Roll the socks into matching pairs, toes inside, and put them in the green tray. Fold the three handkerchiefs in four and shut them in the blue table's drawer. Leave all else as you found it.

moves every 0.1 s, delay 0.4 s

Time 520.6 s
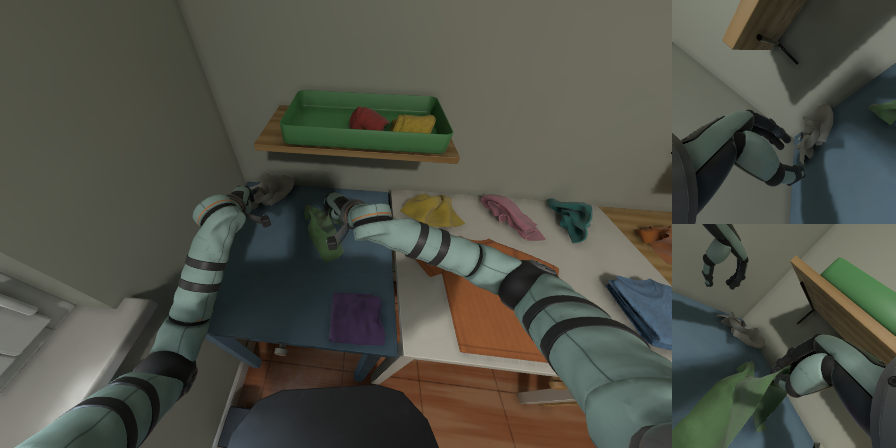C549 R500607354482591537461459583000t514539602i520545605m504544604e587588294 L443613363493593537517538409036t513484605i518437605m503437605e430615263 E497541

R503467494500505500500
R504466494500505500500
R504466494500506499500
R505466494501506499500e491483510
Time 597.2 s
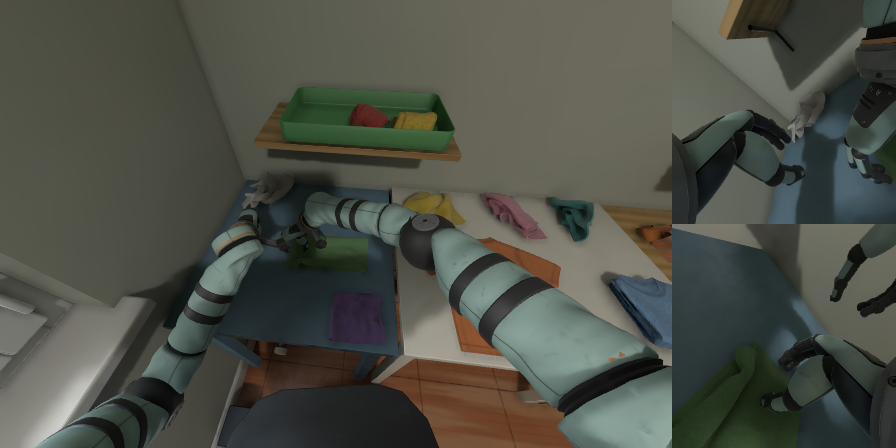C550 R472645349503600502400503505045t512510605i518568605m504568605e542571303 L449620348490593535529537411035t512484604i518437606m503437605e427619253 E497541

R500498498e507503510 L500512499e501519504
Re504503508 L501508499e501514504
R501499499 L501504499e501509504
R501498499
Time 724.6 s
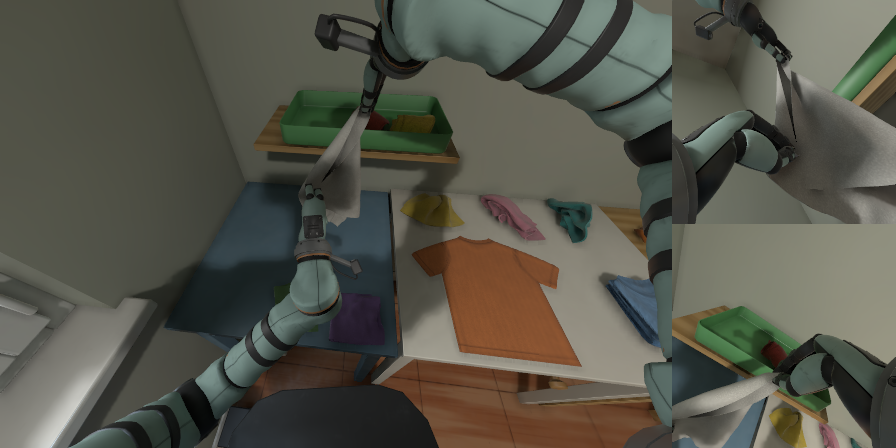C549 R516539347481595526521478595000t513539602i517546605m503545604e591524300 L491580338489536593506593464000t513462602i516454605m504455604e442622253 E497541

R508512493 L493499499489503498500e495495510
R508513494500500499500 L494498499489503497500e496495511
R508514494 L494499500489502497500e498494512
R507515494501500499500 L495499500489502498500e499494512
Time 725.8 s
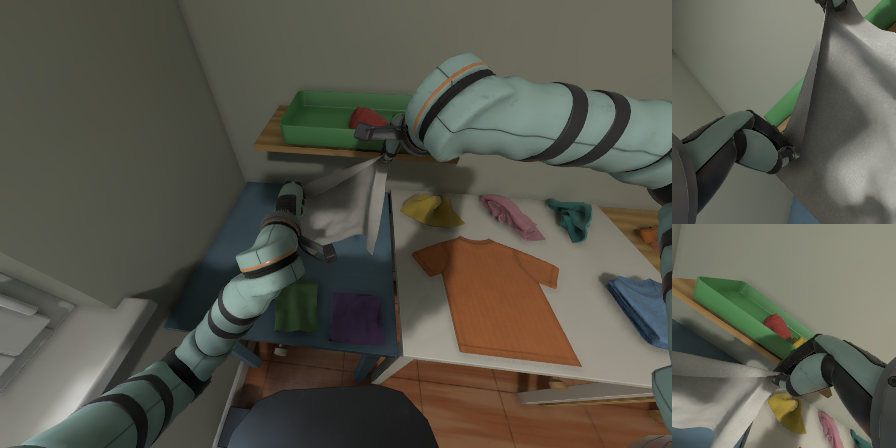C549 R527560340484595527518476595000t513539602i517546605m503545604e603535296 L484582337506577564508563423000t513461602i516454605m504455604e437615266 E497541

R503524494 L496497505487503496500e504489515
R503524494500499500500 L497498505487504496500e502489514
R502522495 L497498504488504497500e500489514
R501516496 L497497503491503497500m500504498e498490512
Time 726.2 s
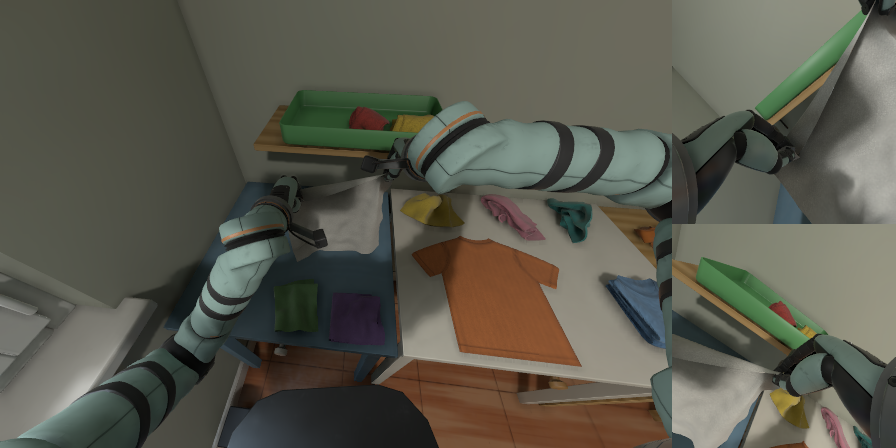C549 R529568339484595527518476595000t513539602i517546605m503545604e605539295 L483582338511586551507550414000t513461602i516454605m504455604e438612270 E497541

R501510497 L497498502494501498500e497492508
R500505497 L498498501497500499500
L499498499499500500500
hold
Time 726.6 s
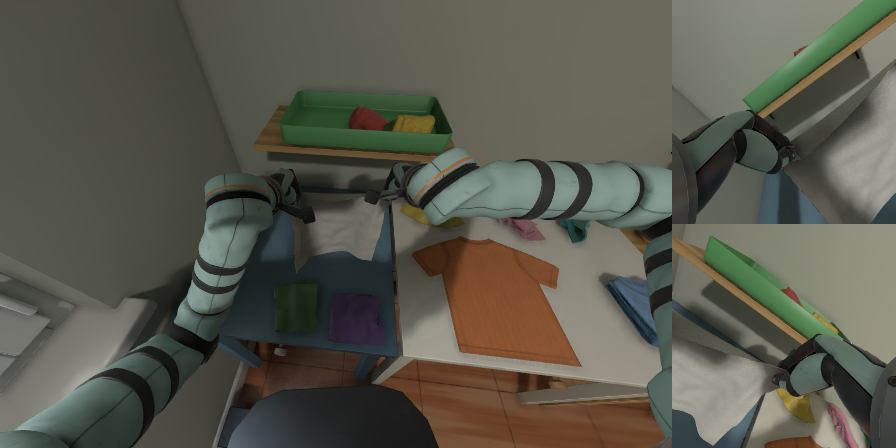C549 R530580337484595527517476596000t513539602i517546605m503545604e608547294 L482582340519593530504530405000t513461602i516454605m504455604e438607277 E497541

hold
hold
L500499499
hold
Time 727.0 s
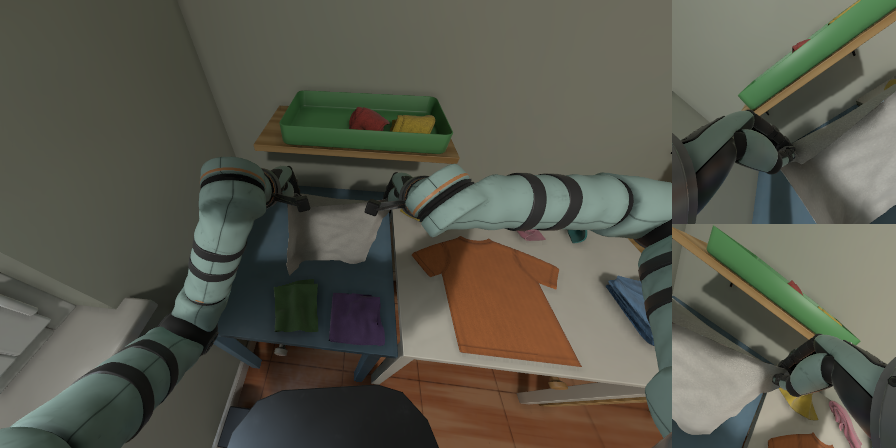C549 R530582336484595527517476596000t513539602i517546605m503545604e608548294 L481582340520594526503526403000t513461602i516454605m503455604e438606278 E497541

hold
R500498499
hold
hold
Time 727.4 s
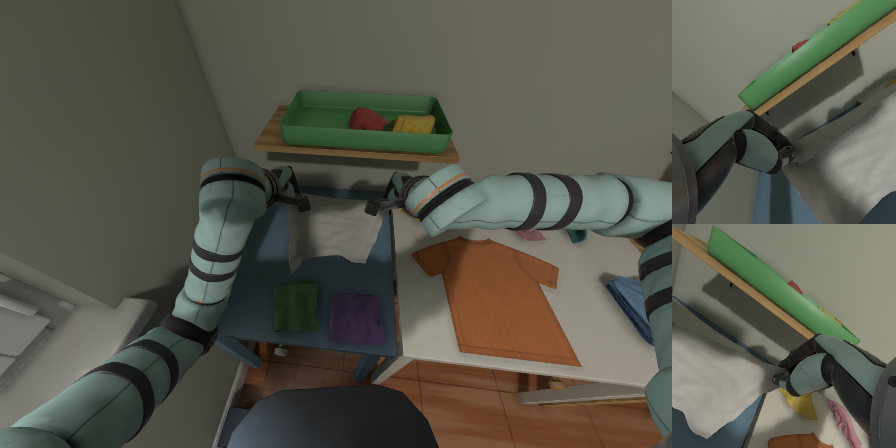C549 R530582336484595527517476596000t513539602i517546605m503545604e608548294 L481582340520594526503526404000t513461602i516454605m503455604e438606278 E497541

hold
hold
hold
hold
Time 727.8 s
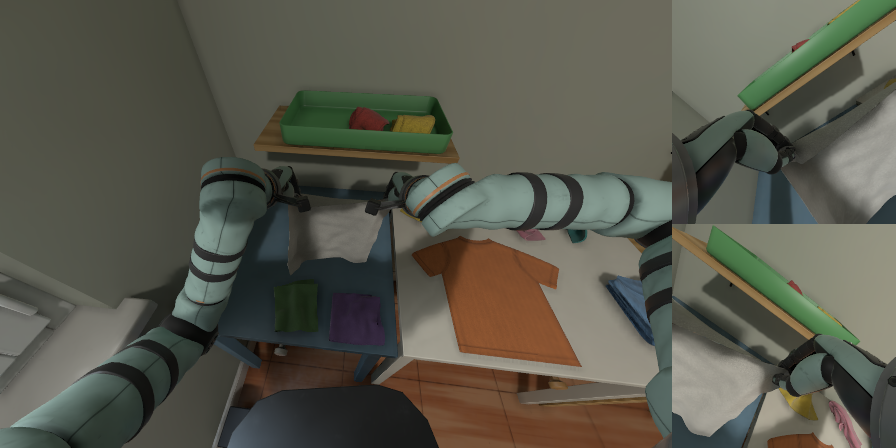C549 R531582336484595527517476596000t513539602i517546605m503545604e608548294 L481582340520594526503526404000t513461602i516454605m503455604e438606278 E497541

hold
hold
hold
hold
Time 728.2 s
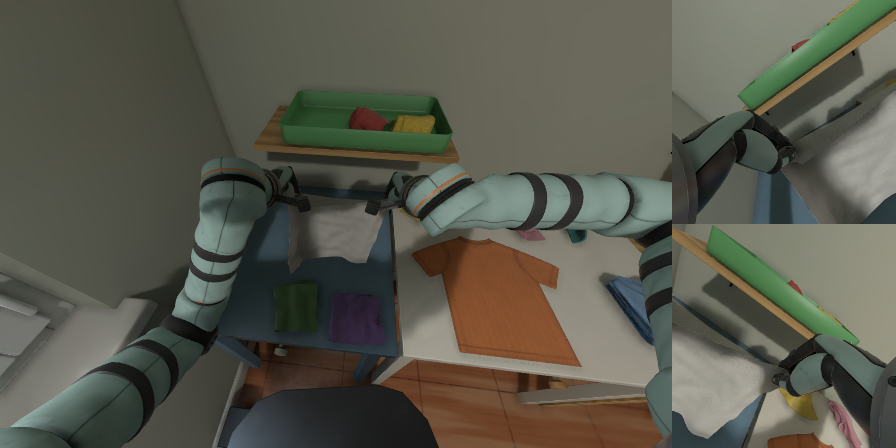C549 R531582336484595527517476596000t513539602i517546605m503545604e608548294 L481582340520594526503526404000t513461602i516454605m503455604e438606278 E497541

hold
hold
hold
hold
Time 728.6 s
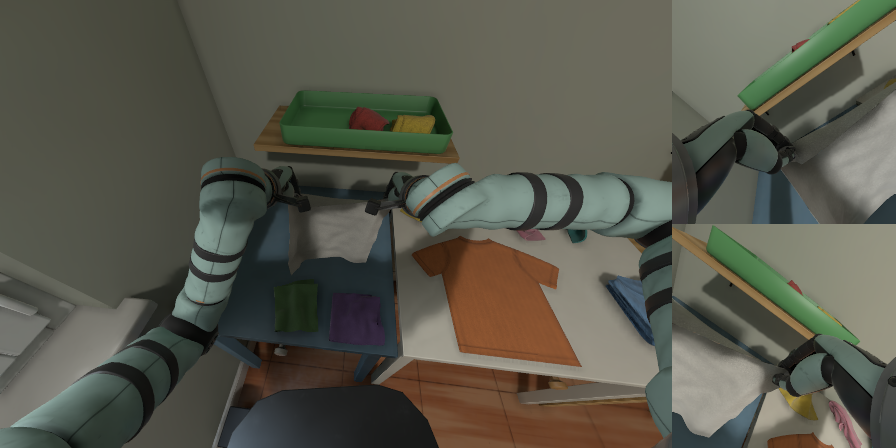C549 R531582336484595527517476596000t513539602i517546605m503545604e608548294 L481582340520594526503526404000t513461602i516454605m503455604e438606278 E497541

hold
hold
hold
hold
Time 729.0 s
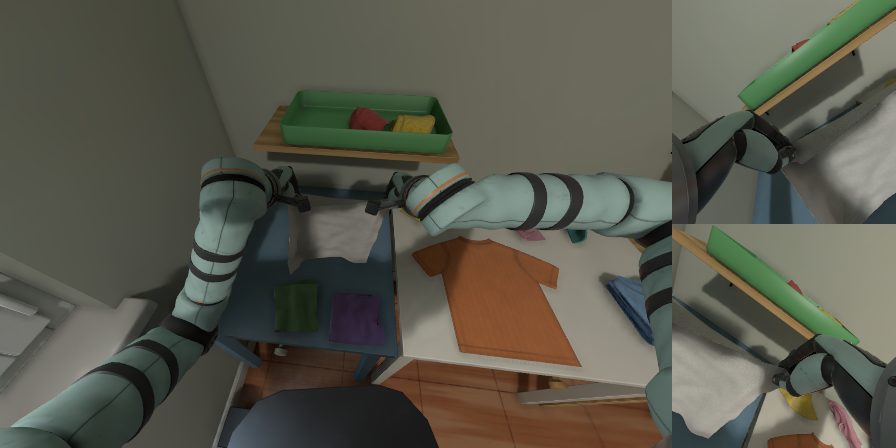C549 R531582336484595527517476596000t513539602i517546605m503545604e608548294 L481582340520594526503526404000t513461602i516454605m503455604e438606278 E497541

hold
hold
hold
hold
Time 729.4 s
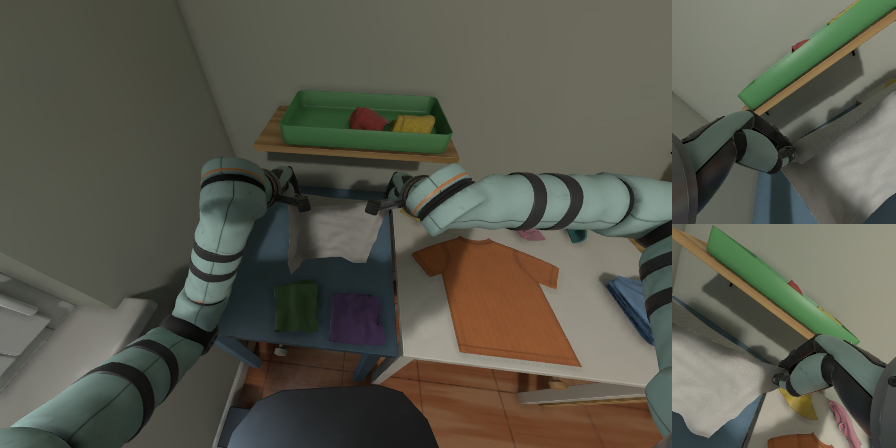C549 R531582336484595527517476596000t513539602i517546605m503545604e608548294 L481582340520594526503526404000t513461602i516454605m503455604e438606278 E497541

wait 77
Le504501500
Le515505496
Le525507492
Le525506492
hold
hold
hold
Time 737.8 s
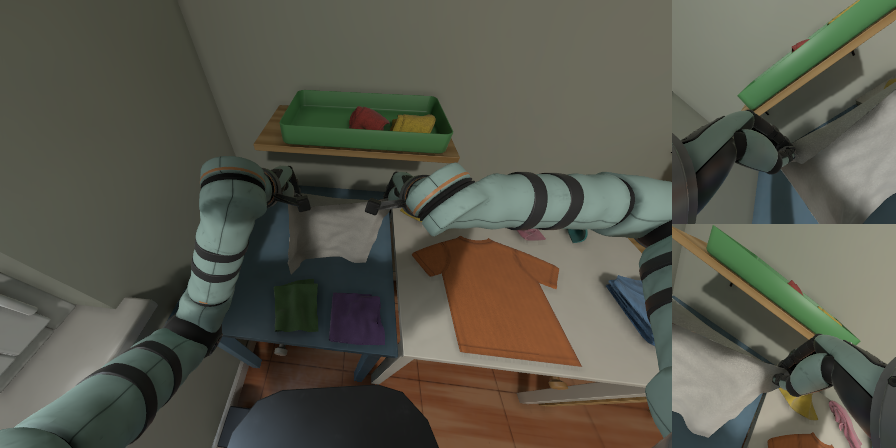C549 R531582336484595527517476596000t513539602i517546605m503545604e608548294 L482582340520594526503526404000t513461602i516454605m503455604e445608276 E497541

hold
L499498499500500498500
L499498499500501496500e492499500
R501498498 L500498499500502493500e483499501
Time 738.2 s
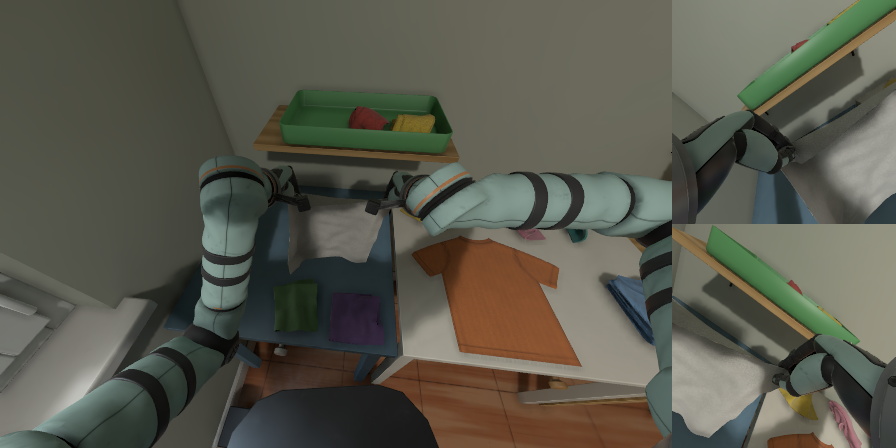C549 R531582336484595527517476596000t513539602i517546605m503545604e608548294 L481582340520594526503526403000t513461602i516454605m503455604e448608275 E497541

R502499498 L499499499499503490500e477500501
R502499498 L499500499499503488500e475501499
R503498498 L499499499499504486500e474501496
R503498498 L500499498499504484500e476502493
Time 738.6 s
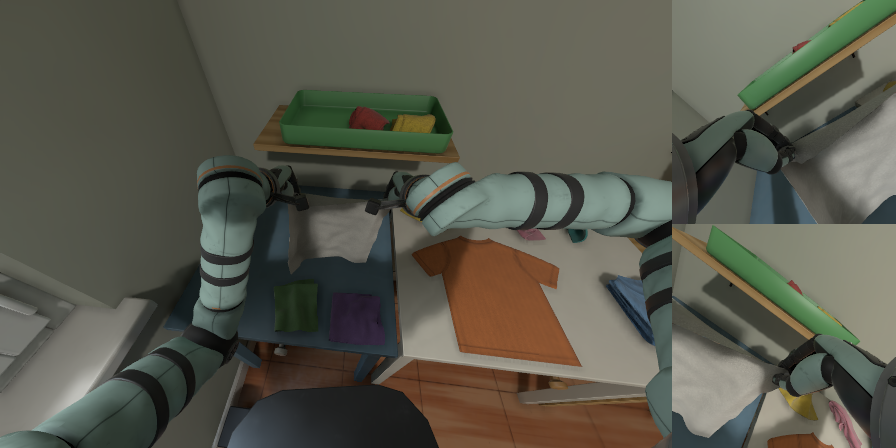C549 R531582336484595527517476596000t513539602i517546605m503545604e608548294 L482582341524593526504526403000t513461602i516454605m503455604e445609275 E497541

R503499498 L500499498499504484500
R503499498 L500500499500504484500
R504498498 L500500499500503485500e489507489
R503498498 L500500499499503487500e483503492
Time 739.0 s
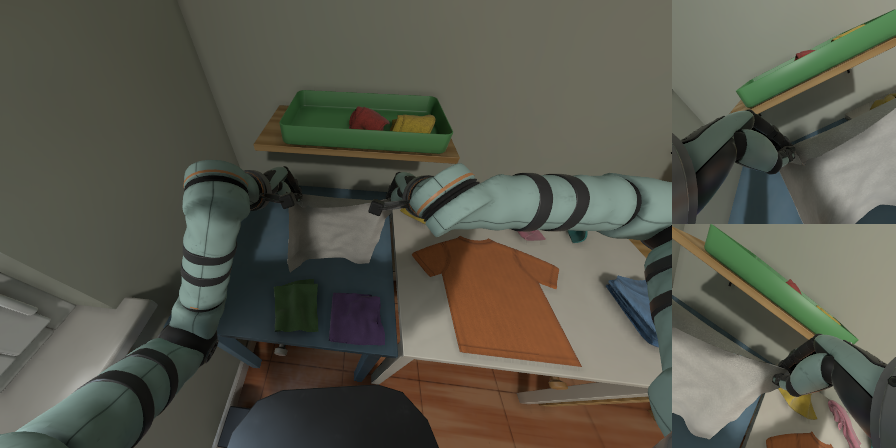C549 R532582336484595527517476596000t513539602i517546605m503545604e610547292 L482582341543587523503524403000t513461602i516454605m503455604e434609273 E497541

R502498498 L500499499499503489500
R501498498 L499499499500502492500
L500499499500501494500
hold
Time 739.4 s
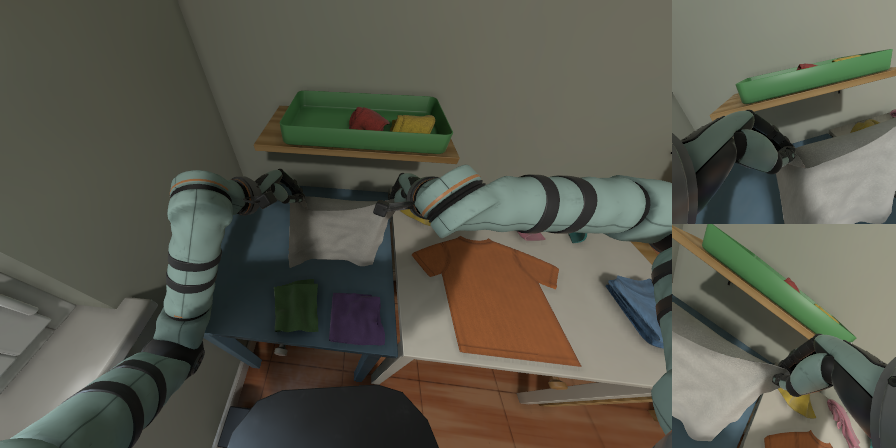C549 R534582336484595527517476596000t513539602i517546605m503545604e611547291 L483582340563575519503522402000t513461602i516454605m503455604e429612269 E497541

hold
R500499499
hold
R500498499
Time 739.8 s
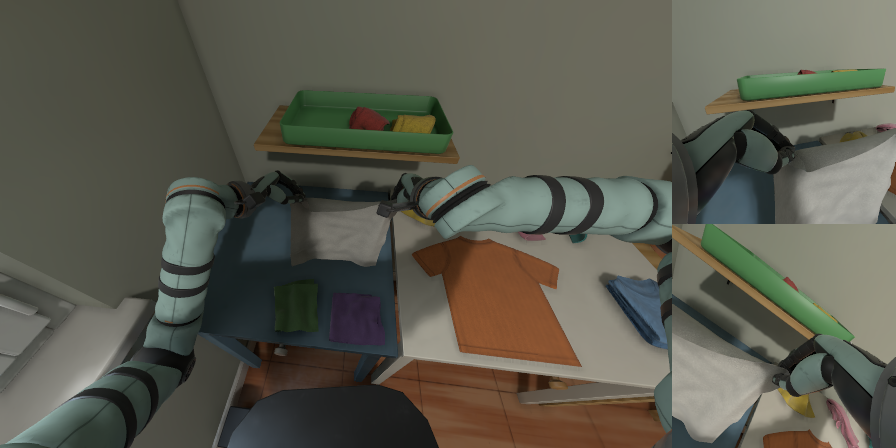C549 R534582335484595527517476596000t513539602i517546605m503545604e612547291 L484582340571568517503521402000t513461602i516454605m503455604e429613267 E497541

hold
hold
hold
hold
hold
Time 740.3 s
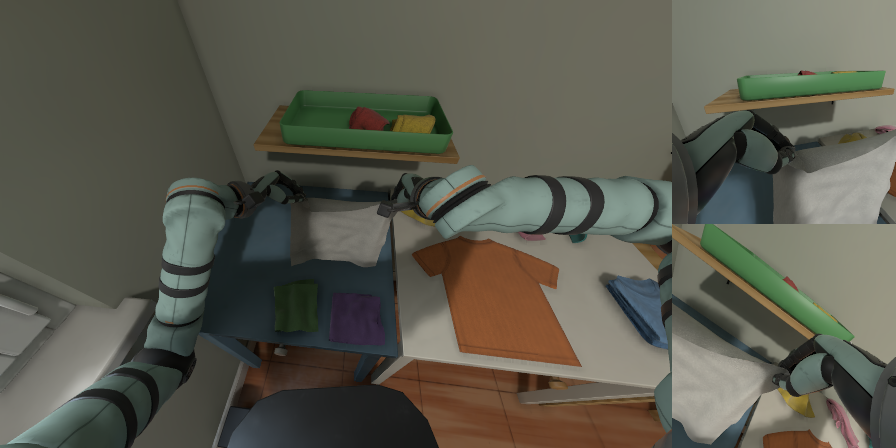C549 R535582335484595527517476596000t513539602i517546605m503545604e612547291 L484582340571568517503521402000t513461602i516454605m503455604e429613267 E497541

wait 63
Le515504498
Le527507497
hold
hold
hold
hold
hold
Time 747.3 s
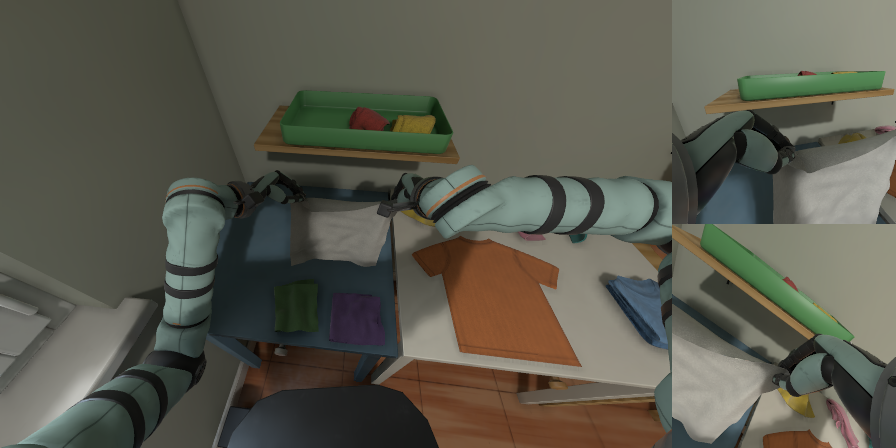C549 R535582335484595527517476596000t513539602i517546605m503545604e612547291 L484582340572568517503521402000t513461602i516454605m503455604e436615266 E497541

hold
hold
hold
R499506497501499499500 L500506499501499503500e496501497
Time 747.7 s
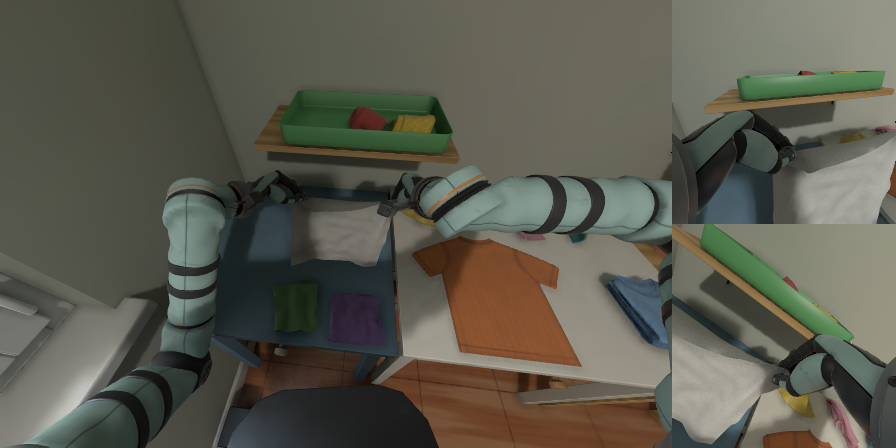C549 R535582335484595527517476596000t513539602i517546605m503545604e612547291 L484582340572568517503521402000t513461602i516454605m503455604e436615266 E497541

R499515495502499499500 L501514500502499505500e488502494
R499520497503500500500 L501519502503499505500e483502492
R500521502504500500500 L500521504503499504500e483502491
R501520507504500499500 L501520507503499503500e491502492
R501518510503500499500 L502518510503500502500e499503495
R501516513502500500500 L502516513503500502500
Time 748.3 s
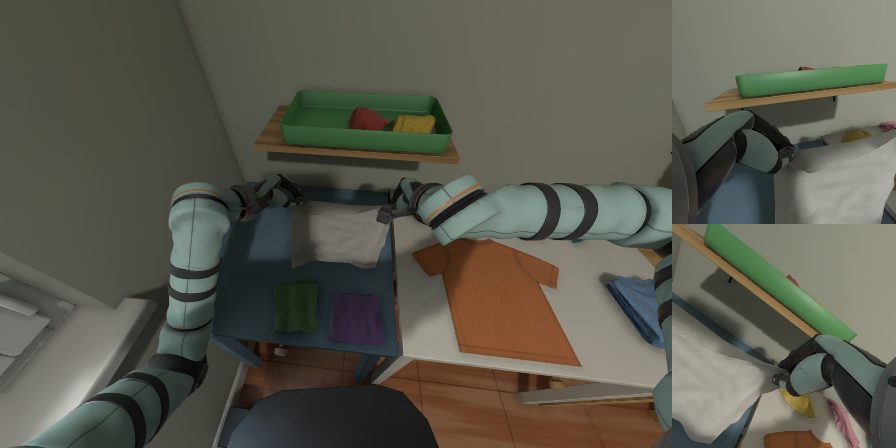C549 R535586335484595528516475595000t513539602i517546605m503545604e612550291 L484586341569570519503522403000t513461602i516454605m503455604e433615264 E497541

R502515516502500500500 L502515516502499502500
R502514517502500500500 L502513517502499501500
R502514517502500500500 L502513517502499501500
R502513517502500500500 L502513517502499501500
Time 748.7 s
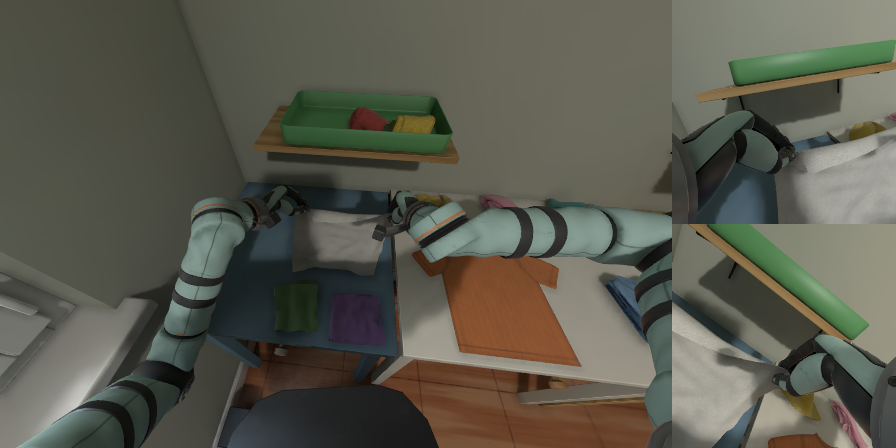C549 R535596339485593533516470594000t513538603i517546605m503545604e612558290 L485596345564573523503527404000t513461602i516454605m503455604e430616261 E497541

R502512517502500499500 L502512517502500501500
R502512517502500499500 L502512518502500502500
R502512518502500500500 L502512518502499502500
R502512518502500500500 L502512518e499493511
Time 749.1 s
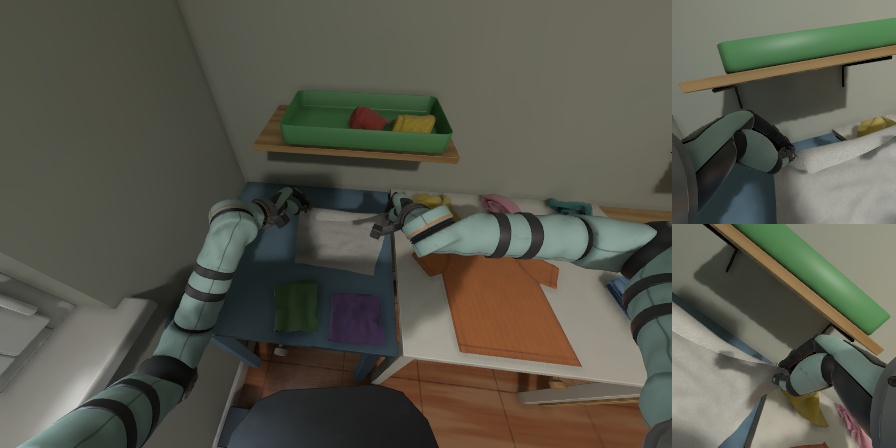C549 R536603347485592535516467593000t513538603i517546605m503545604e611562290 L486603353562574525503530405000t513461602i516454605m503455604e431616263 E497541

R502512518502500500500 L502511518502499501500e493490513
R502511518502500500500 L502511518502499501500e497490513
R502511519502500500500 L502511518502499501500
R502512518502500500500 L502511518502499502500
